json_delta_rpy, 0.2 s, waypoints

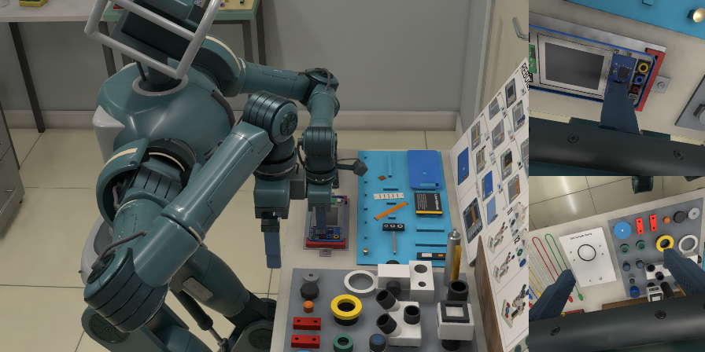R 270 -306 327, 0 0 -100, -1 100 0, 110. L 311 86 36, 0 0 -100, 1 -100 0, 0. Base. Camera 397 -1193 1061, -13 81 -57, 99 11 -6

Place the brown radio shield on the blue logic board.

{"right": {"position": {"x": 0.3, "y": 0.2, "z": -0.2}}, "left": {"position": {"x": 12.2, "y": 19.5, "z": 6.0}, "rotation": {"roll": 0.0, "pitch": 0.0, "yaw": 3.0}, "grip": 0.20}, "base": {"forward": -0.2, "left": 0.2, "turn_left": 0.0}}
